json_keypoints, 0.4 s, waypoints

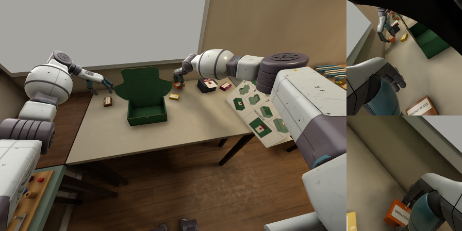R 962 -201 55, 3 -8 -100, 94 33 1, 46, tips 22 24 153, 30 90 155, 6 91 154. L 894 356 105, 8 2 -100, -14 99 0, 71, tips 21 -12 153, 29 -103 155, 6 -104 155. Base. Head -10 50. Camera 178 -13 617, 63 -11 -77, -17 -98 0
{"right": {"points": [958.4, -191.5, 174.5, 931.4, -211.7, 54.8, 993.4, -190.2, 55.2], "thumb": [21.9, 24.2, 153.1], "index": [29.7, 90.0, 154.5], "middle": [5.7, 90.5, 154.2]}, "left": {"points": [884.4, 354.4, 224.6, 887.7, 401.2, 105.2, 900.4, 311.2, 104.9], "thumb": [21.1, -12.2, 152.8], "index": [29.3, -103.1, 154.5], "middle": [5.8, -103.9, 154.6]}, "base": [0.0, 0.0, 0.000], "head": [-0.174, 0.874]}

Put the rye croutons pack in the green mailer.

{"right": {"points": [886.1, -191.1, 250.5, 869.1, -212.2, 130.9, 913.5, -187.6, 131.0], "thumb": [22.5, 30.8, 152.3], "index": [29.7, 84.9, 153.7], "middle": [5.7, 87.5, 153.4]}, "left": {"points": [883.3, 354.3, 225.2, 886.7, 401.2, 105.8, 899.3, 311.1, 105.4], "thumb": [21.1, -12.1, 152.8], "index": [29.3, -102.9, 154.5], "middle": [5.7, -104.5, 154.5]}, "base": [-0.2, -0.1, 0.000]}
